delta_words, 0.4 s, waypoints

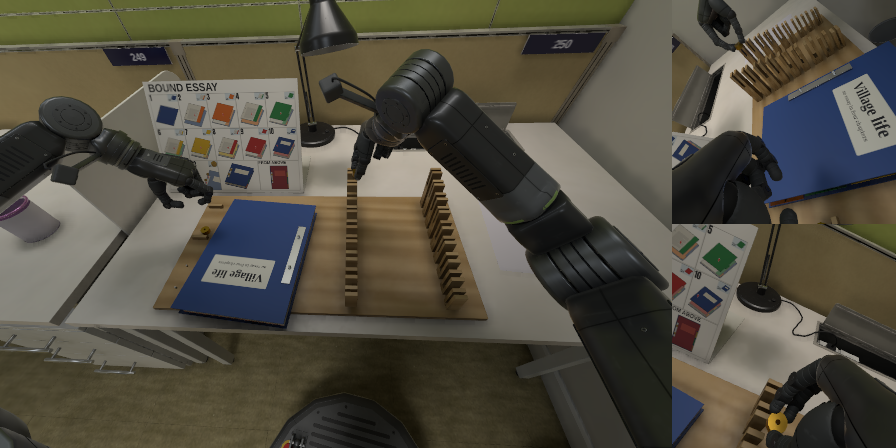R 36 318 417, -26 97 -2, 10 4 99, 13, tips 15 31 124, 24 60 125, 6 59 124, -10 43 56, -22 42 51. L -334 379 382, 0 100 0, -99 0 -16, 17, tips 17 -25 106, 17 -70 108, 6 -43 74, -10 -40 66, -22 -40 59. Base. Head 13 40. Camera 499, -3 76 64, 100 4 0

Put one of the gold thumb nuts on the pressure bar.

R left 88 up 1 near 82 ccw 14 close 13t502512497i498493497m500496499r500501500l500500500 L right 0 open 1t500500500i500501500m500500500r500500500l500500499 B500500500 E500500
